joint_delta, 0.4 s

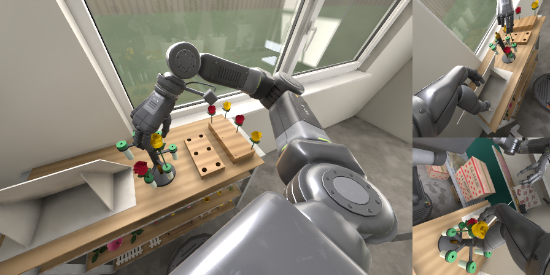R joints 88 48 -67 116 114 -72 -46, 359 -82 297, 24 11 -96, -34 94 2, 40, tips 15 19 124, 23 73 125, 6 74 125, -10 41 61, -22 40 55. L joints 108 81 -63 118 116 -90 2, 313 298 402, 0 0 -100, -71 71 0, 46, tips 15 -16 124, 24 -77 125, 6 -78 125, -10 -40 66, -21 -39 59. Torso joints 379. Base. Head -35 47. Camera 57 -45 592, 56 -40 -73, -58 -82 0

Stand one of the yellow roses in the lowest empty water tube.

R469514490524470526491485t500504499i500498500m500498499r500500500l500500500 L500500500500500500500501t500500500i500500500m500500500r500500500l500500500 B500500500
